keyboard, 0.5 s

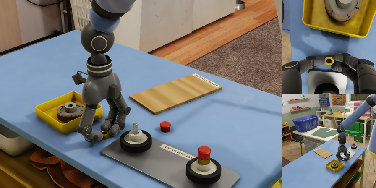R -105 648 1008, 0 100 0, 62 0 79, 17, tips 0 -23 159, 15 17 160, -15 17 161. Base. Camera 654, -1 47 88, 100 2 0

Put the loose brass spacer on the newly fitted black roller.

> x16 thumb 0 5 -2 index 0 -3 -1 middle 0 -2 -2
